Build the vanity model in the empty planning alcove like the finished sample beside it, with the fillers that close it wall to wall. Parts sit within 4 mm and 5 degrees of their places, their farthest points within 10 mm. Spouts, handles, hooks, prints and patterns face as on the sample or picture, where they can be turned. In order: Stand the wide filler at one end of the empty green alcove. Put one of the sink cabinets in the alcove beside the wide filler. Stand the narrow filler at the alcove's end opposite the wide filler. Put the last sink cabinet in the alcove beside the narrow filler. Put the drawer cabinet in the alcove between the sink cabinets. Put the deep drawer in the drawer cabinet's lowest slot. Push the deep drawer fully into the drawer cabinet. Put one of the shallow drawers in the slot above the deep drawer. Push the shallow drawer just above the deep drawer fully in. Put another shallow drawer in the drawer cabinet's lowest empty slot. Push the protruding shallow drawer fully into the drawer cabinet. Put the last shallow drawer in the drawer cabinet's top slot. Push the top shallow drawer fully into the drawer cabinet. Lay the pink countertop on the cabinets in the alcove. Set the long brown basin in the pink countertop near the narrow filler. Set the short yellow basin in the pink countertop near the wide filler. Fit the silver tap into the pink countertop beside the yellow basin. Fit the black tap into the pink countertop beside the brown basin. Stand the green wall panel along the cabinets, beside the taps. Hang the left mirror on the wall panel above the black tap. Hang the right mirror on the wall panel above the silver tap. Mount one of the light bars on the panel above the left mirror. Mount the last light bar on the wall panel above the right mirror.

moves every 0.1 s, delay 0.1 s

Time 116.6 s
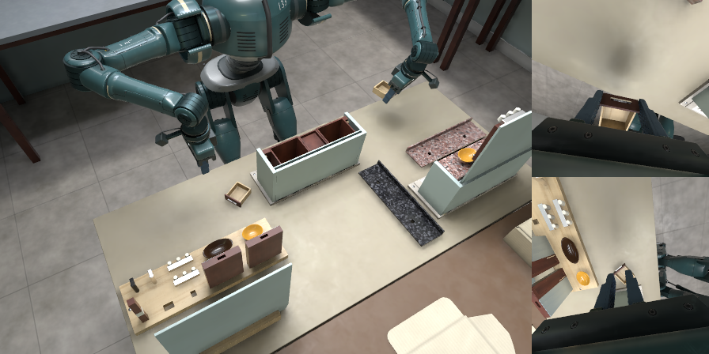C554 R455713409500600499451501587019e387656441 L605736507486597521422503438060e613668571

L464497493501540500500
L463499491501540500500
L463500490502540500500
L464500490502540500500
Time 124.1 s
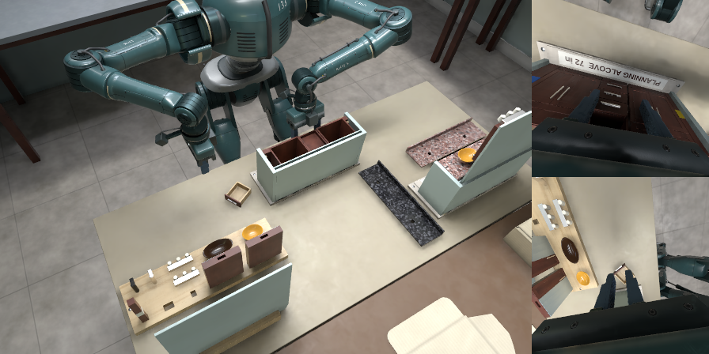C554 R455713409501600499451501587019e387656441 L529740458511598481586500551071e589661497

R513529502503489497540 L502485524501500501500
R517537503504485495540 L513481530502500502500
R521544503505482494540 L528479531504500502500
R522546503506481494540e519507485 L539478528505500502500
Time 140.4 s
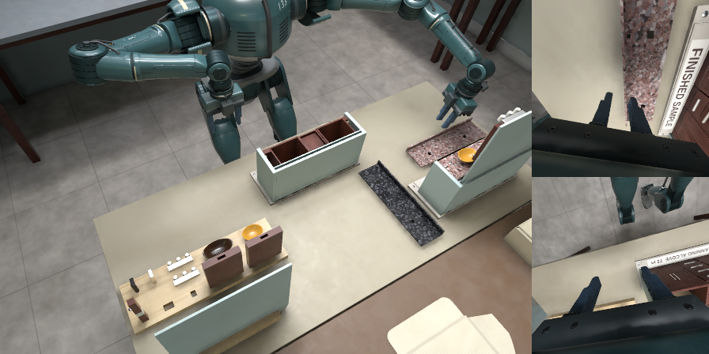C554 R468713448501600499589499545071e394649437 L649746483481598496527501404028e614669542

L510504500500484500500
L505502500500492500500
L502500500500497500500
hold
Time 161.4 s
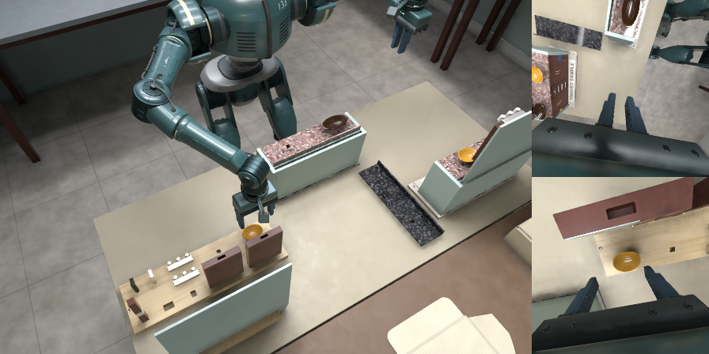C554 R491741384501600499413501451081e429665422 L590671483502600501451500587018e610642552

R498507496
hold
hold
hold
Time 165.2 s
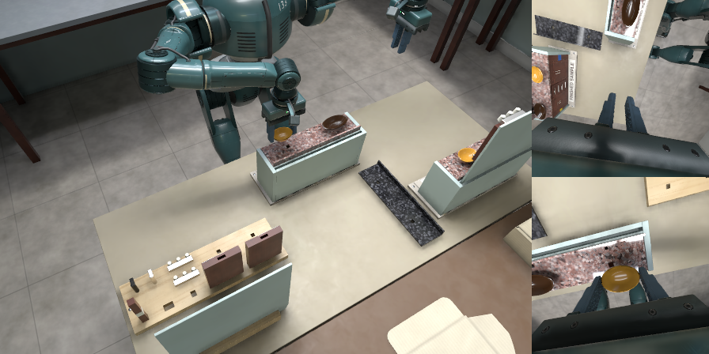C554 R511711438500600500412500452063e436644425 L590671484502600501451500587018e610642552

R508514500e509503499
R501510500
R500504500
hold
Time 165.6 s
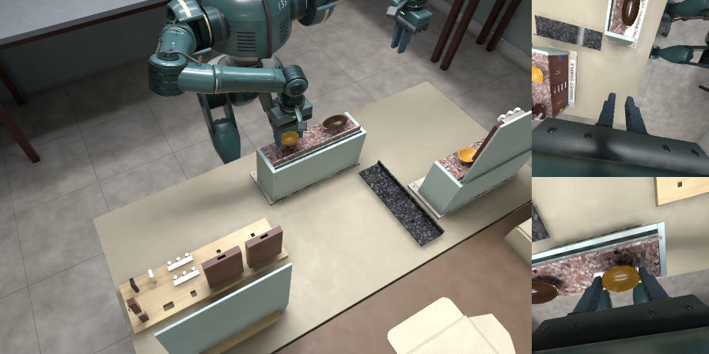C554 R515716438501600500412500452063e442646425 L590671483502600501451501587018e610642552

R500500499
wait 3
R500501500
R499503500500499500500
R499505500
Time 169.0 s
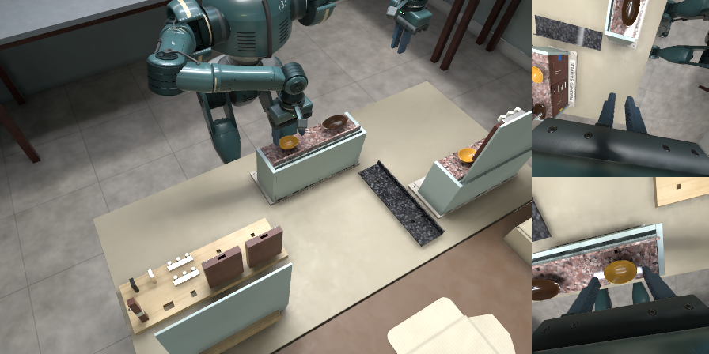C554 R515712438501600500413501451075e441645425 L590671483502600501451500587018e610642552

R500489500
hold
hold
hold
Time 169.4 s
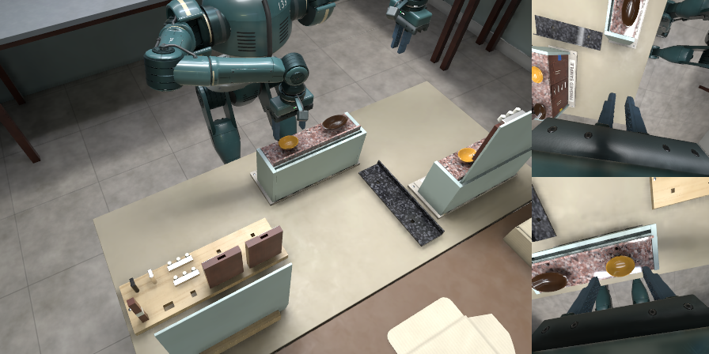C554 R514707438501600500413500451075e441643426 L590671483502600501451500587018e610642552

hold
hold
R500501500
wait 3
B500499500
B502496500
B504491500
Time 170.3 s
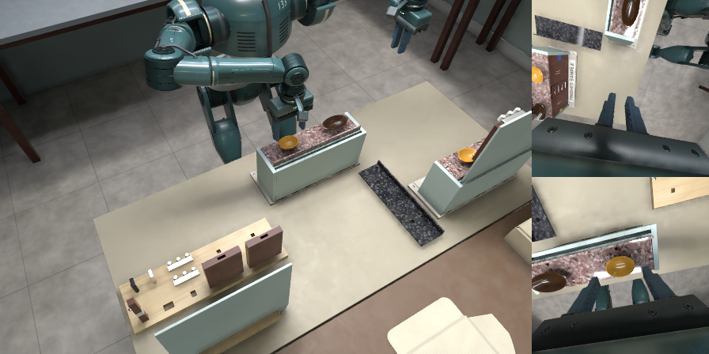C554 R514707438501600500413500451075e441643426 L590671483502600501451501587018e610642552

B506485500
B507480500
R499500500 B509475500
B511472500
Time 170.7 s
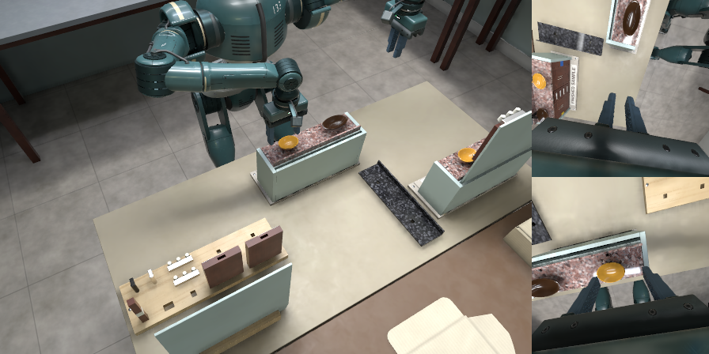C554 R509707432501600500413500451075e437643421 L585671478502600501451501587018e606642547

B513468500
B513466501
B514465501
B514464500
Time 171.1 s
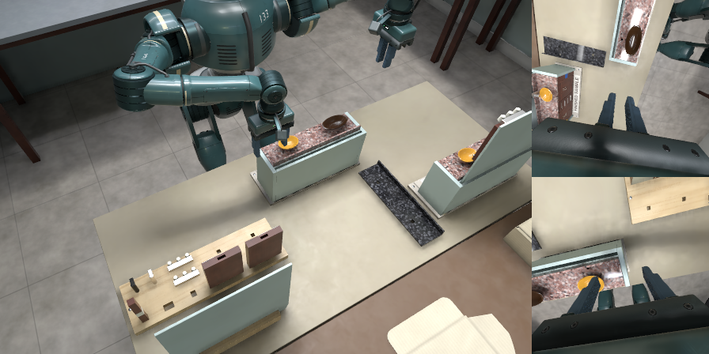C554 R500707420501600500413500451075e428643410 L576671466502600501451500587018e597642536

B514464500
B514465500
B513467500
B512469500
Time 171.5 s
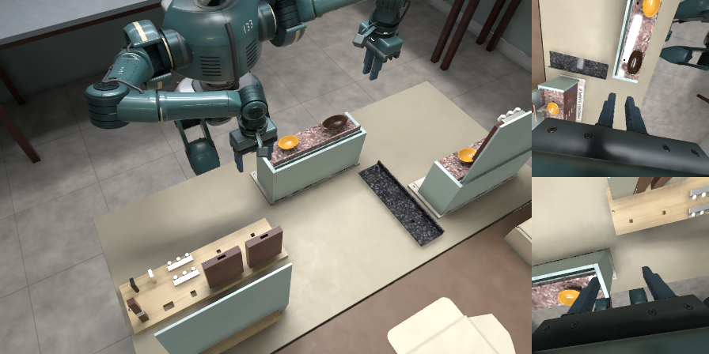C554 R489707407501600500413500451075e417643397 L565671453502600501451501587018e586642524

B510473500
B509477500
B507482500
B505487501
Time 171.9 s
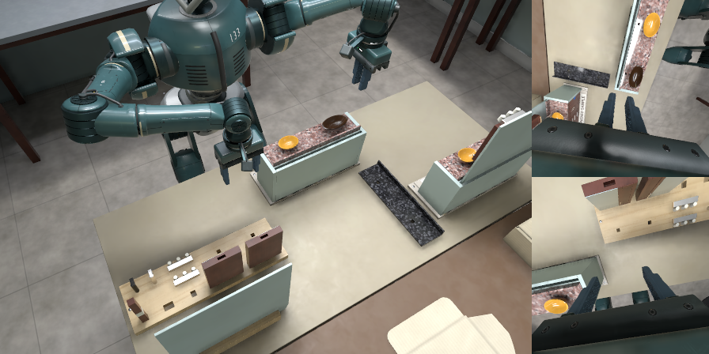C554 R481707398501600500413501451075e409643387 L557671444502600501451500587018e577642514

B503493500
hold
hold
hold
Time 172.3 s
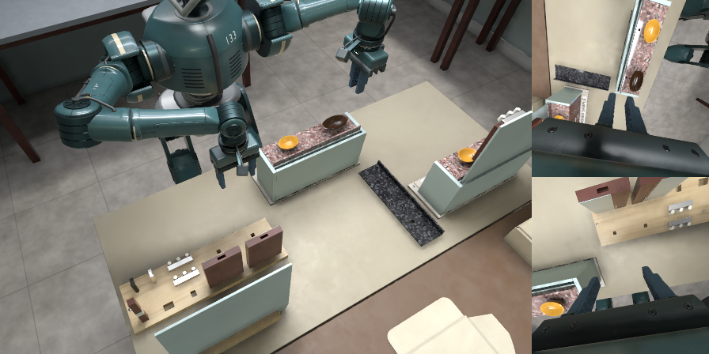C554 R480707396501600500413500451075e406643384 L556671442502600501451500587018e575642510

hold
hold
R493504494 L507500503
R485508487500500500460 L514500508
R475514479500500500460 L522500512
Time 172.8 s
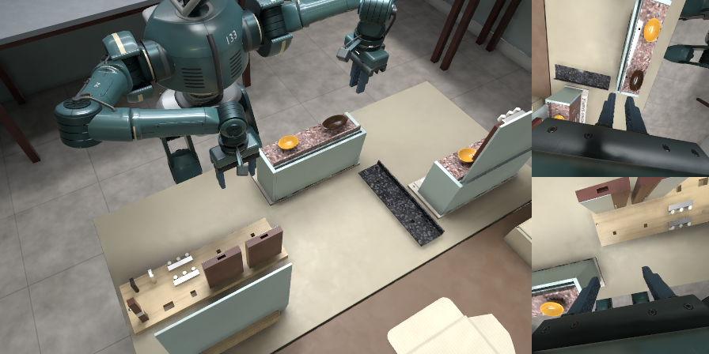C554 R479708395501600500413500451075e405643383 L557671442502600501451500587018e575642511

R467519472500500500461 L527500514
R462522467 L524500513500500501500
R460523466e462513503 L516500509
R460522466 L508500504
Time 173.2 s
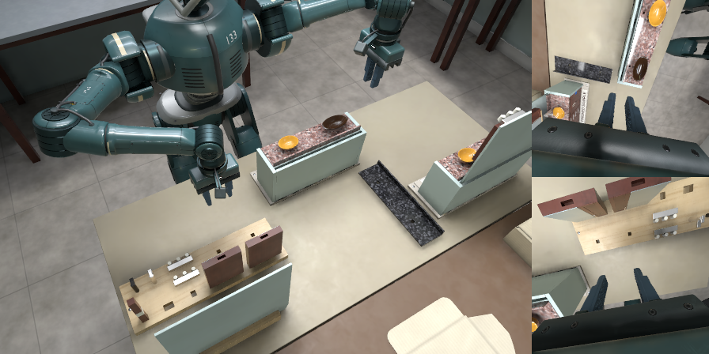C554 R466715384501600500413501451043e391650382 L567671448501600501451500587018e576646517

R460522466 L503500501
R459523465
R460522465
R460522466
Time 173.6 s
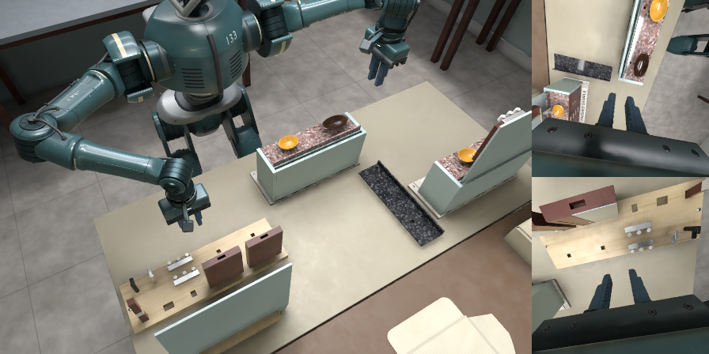C554 R448725368501600500413501451031e376656385 L569671449501600501451500587018e576647518

R460522466e480508508
R462522467
R466519469
R474515477500501500500
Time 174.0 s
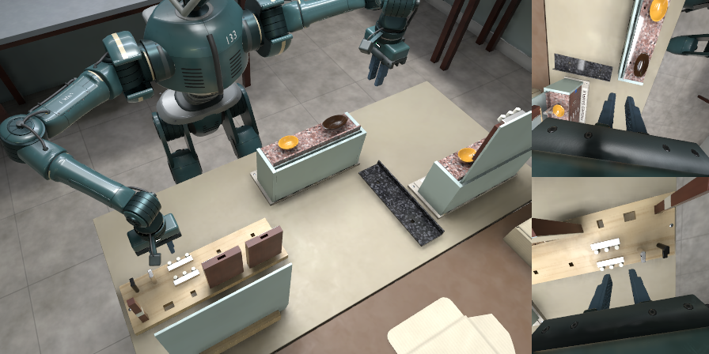C554 R431735353501600500413501451031e367660388 L569671449501600501451500587018e576647518

R483509486
R491504493
R497502497
hold
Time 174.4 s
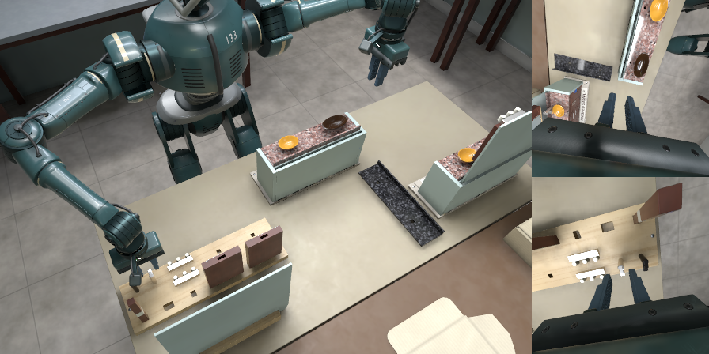C554 R423739346501600500412501452031e365663389 L569671449501600501451500587018e576647518

hold
hold
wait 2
R501499500
hold
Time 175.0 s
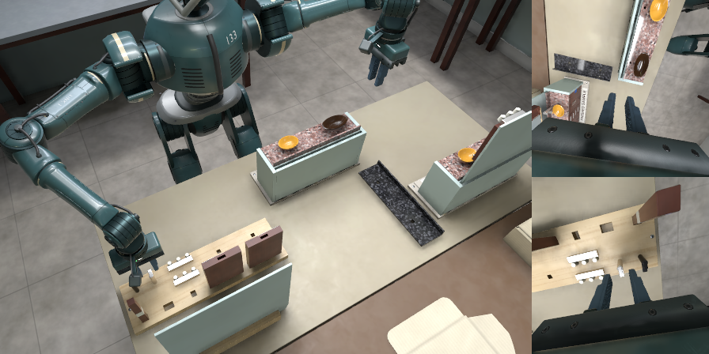C554 R423740346501600500412500452031e365663389 L569671449501600501451500587018e576647518

hold
hold
R500507500
R500515500
R500520500
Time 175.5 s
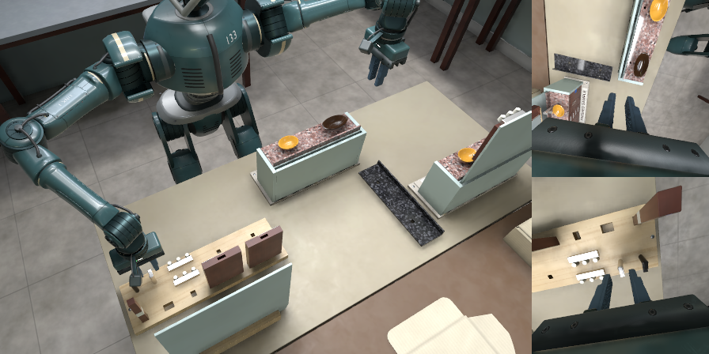C554 R423740346501600500412500452031e365663389 L569671449501600501451500587018e576647518

R499521500
R500519500
R500516500
R500509501
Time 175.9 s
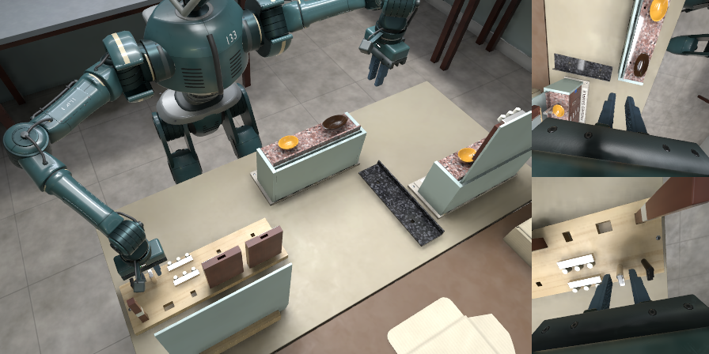C554 R423749346501600500412500452031e367667388 L569671449501600501451500587018e576647518

R500503500499499500477
R500500500
R500500500500500500500
hold
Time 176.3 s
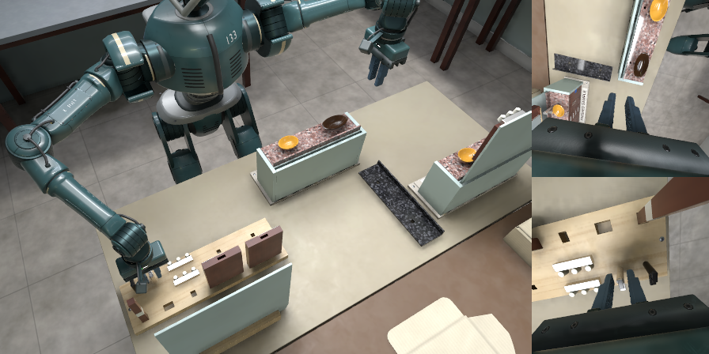C554 R423751346501600499413500451019e367667388 L569671449501600501451500587018e576647518

hold
hold
R500499500500500500496
R500492500500500500504
R501484501
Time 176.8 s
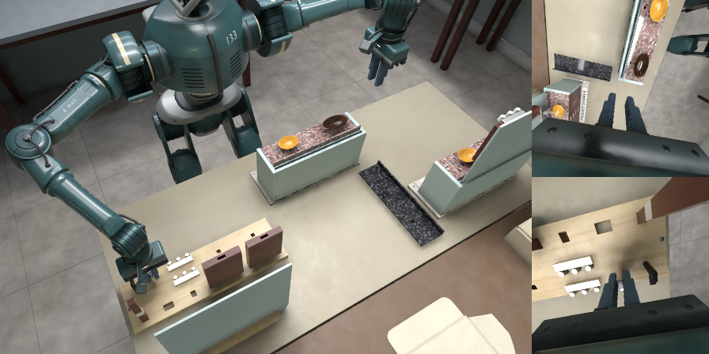C554 R423751346501600499413500451011e367667387 L569671449501600501451500587018e576647518

R506477505
R512471511e499488501
R519462517e502483500
R524454521e504480500
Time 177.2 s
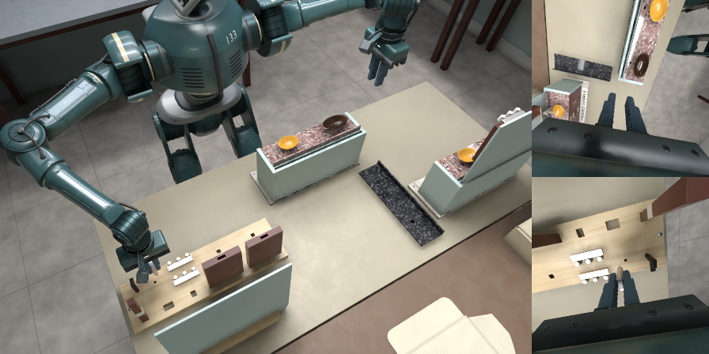C554 R426740349501600499413500451011e366664388 L569671449501600501451500587018e576647518

R526450523
R526450523
R528451524
R530454527
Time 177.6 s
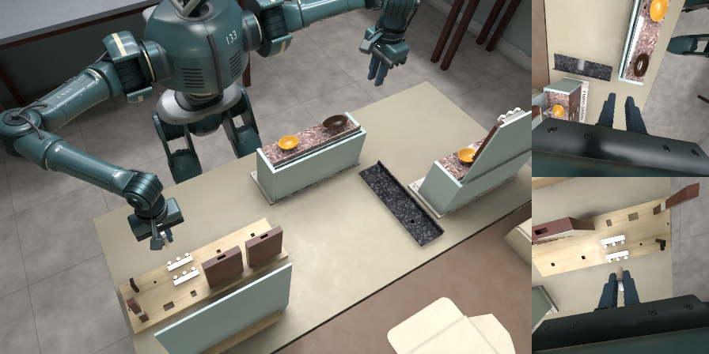C554 R438718359501600499413500451011e368656388 L569671449501600501451500587018e576647518

R534461530
R539469533e528478495
R543479537
R545488539
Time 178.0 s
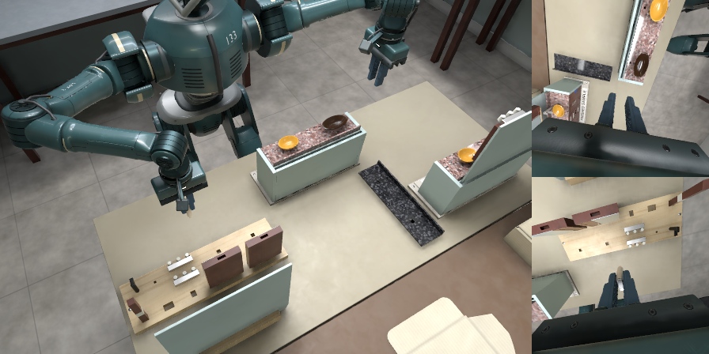C554 R453702373501600499413500451011e377647386 L569671449501600501451500587018e576647518

R546495540
R546499541e546488497
R546501541e549488500
R546501540e551490503
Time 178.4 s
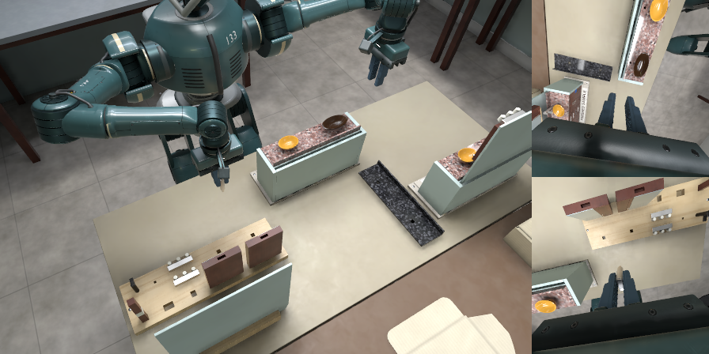C554 R473700391500600499413500451011e396641385 L569671449501600501451500587018e576647518

R546502540e552494506
R547502540e553496510
R546504541e553498514
R546505540e553500518
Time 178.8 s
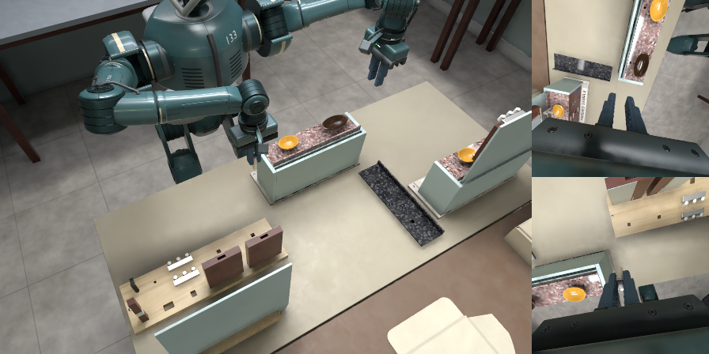C554 R493701409500600500413500451011e418638388 L569671449501600501451500587018e576647518

R546507540e552502521
R544509539e550505524
R537511532e541508522
R529513523e531510518
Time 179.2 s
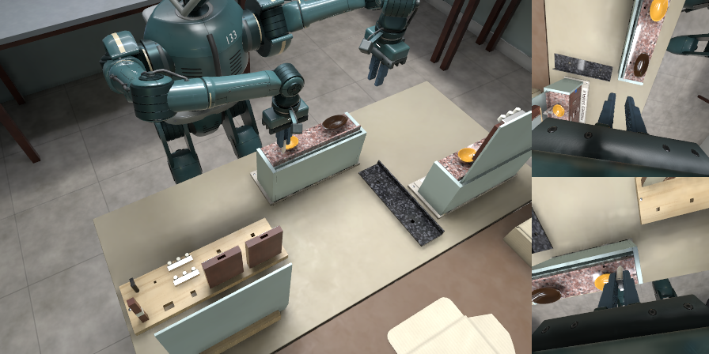C554 R512705426500600500413500451011e441638397 L569671449501600501451500587018e576647518

R517516512e518509510
R507517504
R502511499
hold
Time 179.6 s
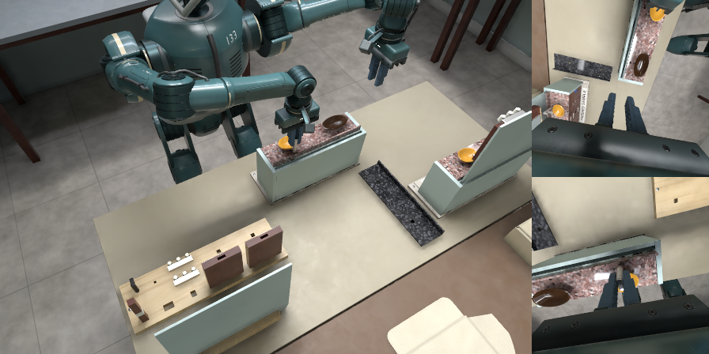C554 R518711431501600500413500451011e450642402 L569671449501600501451500587018e576647518

hold
R500500500
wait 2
R500501500
R500503499
R500504499501500500500
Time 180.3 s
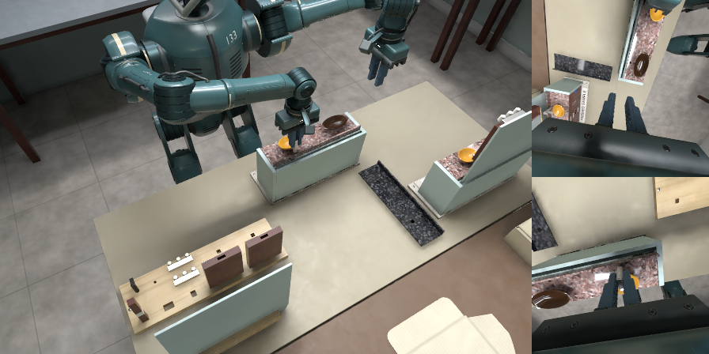C554 R519712431501600500413501451011e451643402 L569671449501600501451500587018e576647518

R500504499
R500505499
R500505500
R500504500
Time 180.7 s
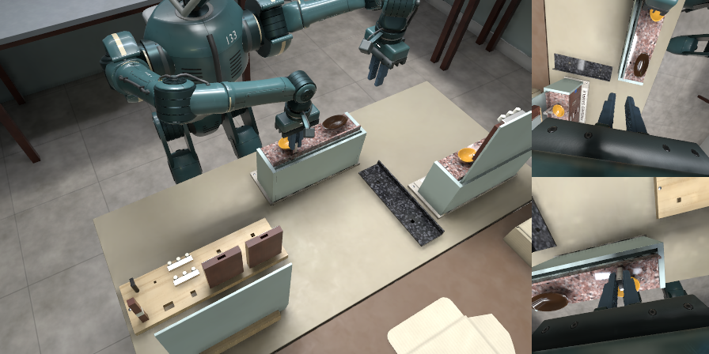C554 R519714430501600501413501451011e451644401 L569671449501600501451500587018e576647518

hold
hold
hold
R500504500
R500507501
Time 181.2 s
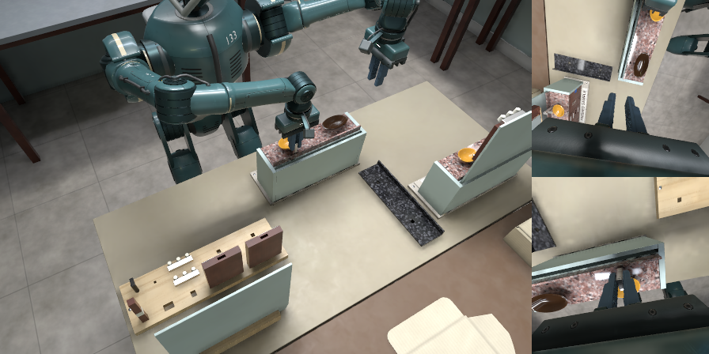C554 R519714430501600501413501451011e451645401 L569671449501600501451500587018e576647518

R500508501
R500507501500500501500
hold
hold
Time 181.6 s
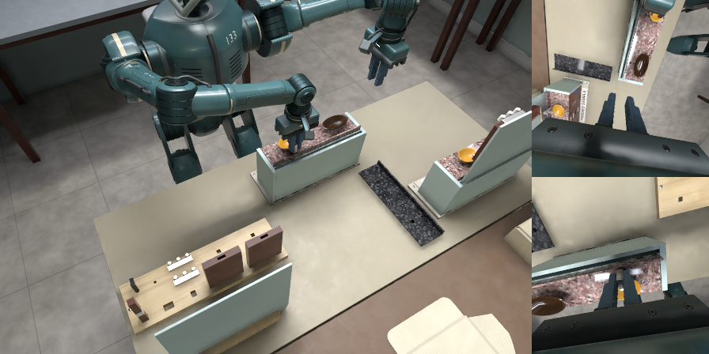C554 R519716431500600500413501451011e451645402 L569671449501600501451500587018e576647518

R500505501500500500500
hold
hold
R500500500500500500500
hold
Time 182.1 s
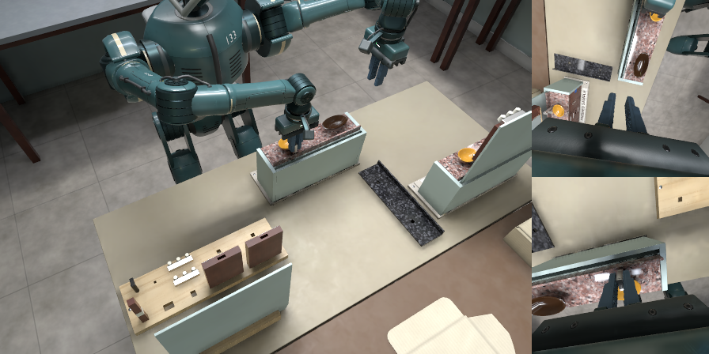C554 R519716431501600500413501452011e451645402 L569671449501600501451500587018e576647518

hold
hold
R501500500500500500513
hold
hold
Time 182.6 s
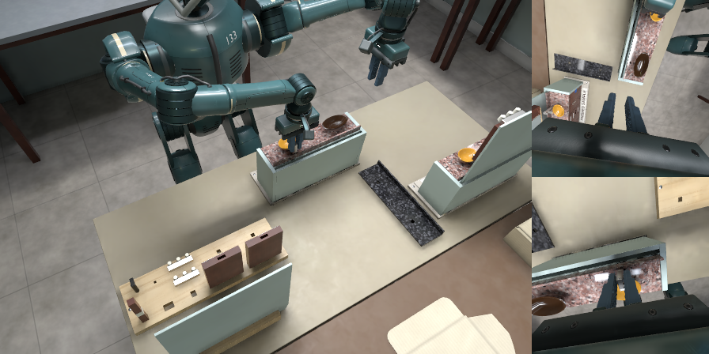C554 R519716431501600500412501452018e451645402 L569671449501600501451500587018e576647518

hold
hold
R499494500
R499486500
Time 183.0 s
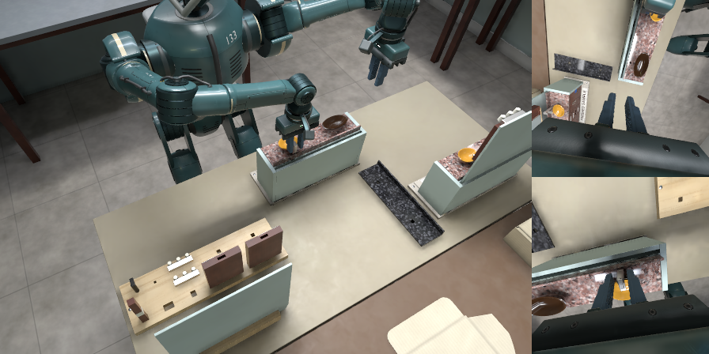C554 R519716431501600500412501452024e451645402 L569671449501600501451500587018e576647518

R496480497
R490477492500500501506
R477484482
R464494470500500500500
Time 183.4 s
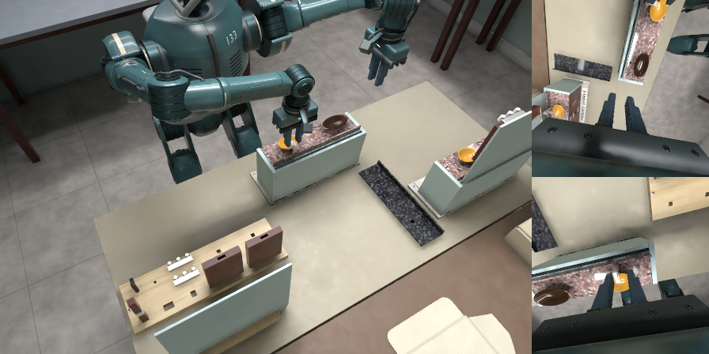C554 R516707428500600500413500451029e448642401 L569671449501600501451500587018e576647518

R456499463
R454500462e450496477
R453500462e449497482
R454500462
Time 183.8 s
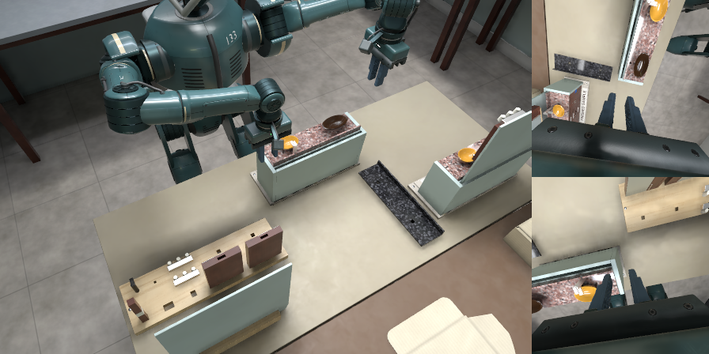C554 R497706412501600500413501452030e429640390 L569671449501600501451500587018e576647518

R454500462
R454500462
R453500462e449505496
R453500462e450505500
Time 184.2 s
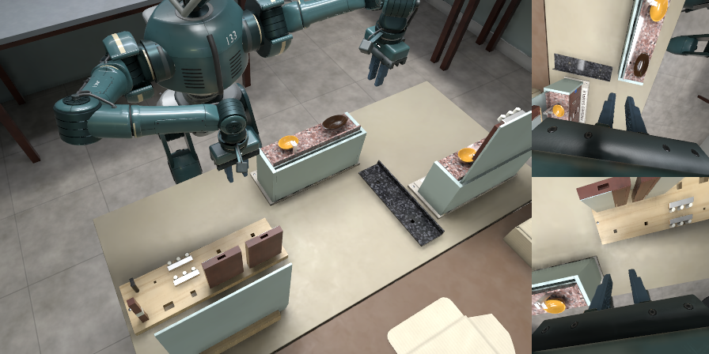C554 R477706395501600500413501452030e406642384 L569671449501600501451500587018e576647518

R454499462e452508503
R454500462e455510505
R455503462e458511507
R455508462e462514508
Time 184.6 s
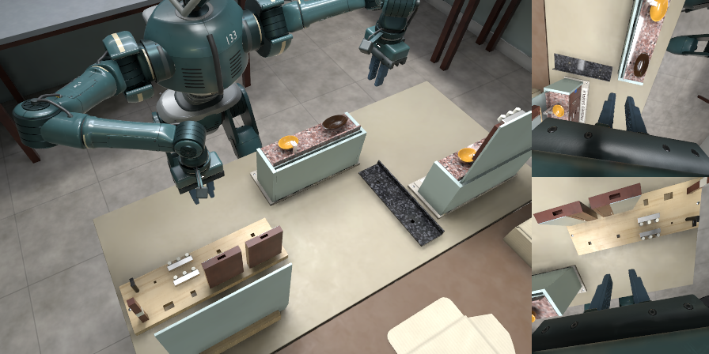C554 R457706378501600500413501452030e384645385 L569671449501600501451500587018e576647518

R456514463e466515509
R457520465e471515509
R459526466
R461532468
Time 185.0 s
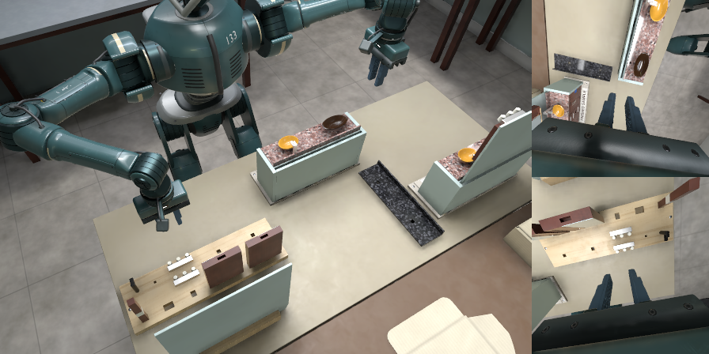C554 R438713363501600500412501452030e369651389 L569671449501600501451500587018e576647518

R463535469
R464536470
R465535471
R467534473
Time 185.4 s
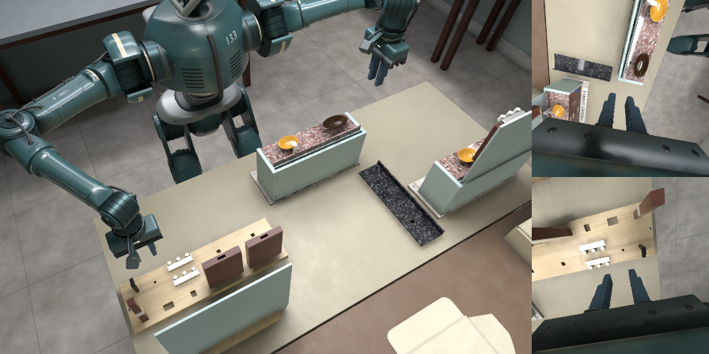C554 R422729349500600500412500452030e362659391 L569671449501600501451500587018e576647518

R474527478e499506500
R483517485
R492508492
R496504498
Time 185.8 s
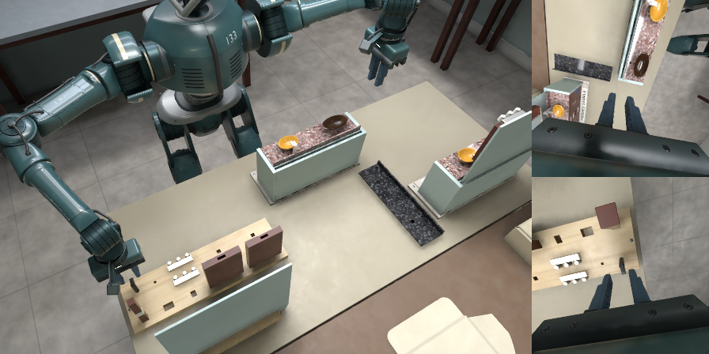C554 R412739340500600500412500452030e361663391 L569671449501600501451500587018e576647518

hold
hold
hold
R501507499
R500515498
